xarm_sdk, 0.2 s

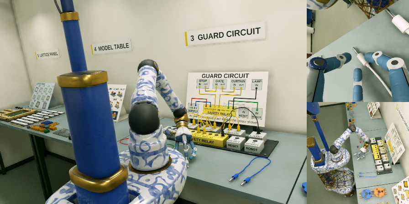R 356 38 775, -62 -46 -64, 51 38 -77, 29, tips 0 -22 146, 20 11 146, -20 11 146. Base. Camera -563 -576 1322, 74 63 -24, 62 -78 -12
arm.set_servo_cartesian([356.2, 38.1, 774.5, -129.5, -0.2, 127.0])
arm.set_gripper_position(175)
arm.move_thumb(0.0, -22.4, 146.2)
arm.move_index(19.6, 11.3, 146.4)
arm.move_middle(-19.9, 11.4, 146.3)
base.move(0.0, 0.0, 0.0)

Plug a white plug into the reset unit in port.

arm.set_servo_cartesian([353.6, 36.4, 761.7, -129.6, -0.2, 127.0])
arm.set_gripper_position(177)
arm.move_thumb(0.0, -22.1, 146.3)
arm.move_index(19.9, 11.5, 146.4)
arm.move_middle(-19.9, 11.3, 146.6)
base.move(0.0, -0.1, 0.0)
